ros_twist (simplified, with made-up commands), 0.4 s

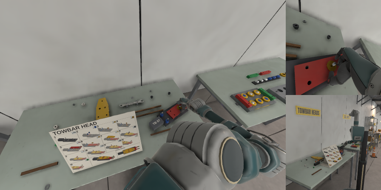R 215 -600 38, 12 8 -99, 60 -80 1, 29, tips 16 17 107, 16 77 107, 7 43 74, -10 40 66, -21 40 59. Base. Head -45 50. Camera 104 -61 752, 45 -45 -77, -71 -70 0

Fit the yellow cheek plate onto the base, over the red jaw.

twist: {linear: {x: 0.002, y: 0.002, z: 0.182}, angular: {x: 0.00, y: 0.00, z: 0.00}}
gripper: {position: 0.028}
thumb: {thumb_x: 0.000, thumb_y: 0.000, thumb_z: 0.000}
index: {index_x: 0.000, index_y: 0.000, index_z: 0.000}
middle: {middle_x: 0.000, middle_y: 0.000, middle_z: 0.000}
ring: {ring_x: 0.000, ring_y: 0.000, ring_z: 0.000}
little: {little_x: 0.001, little_y: -0.003, little_z: 0.004}
cmd_vel: {linear: {x: 0.000, y: 0.000}, angular: {z: 0.000}}
head: {pan: 0.00, tilt: 0.00}
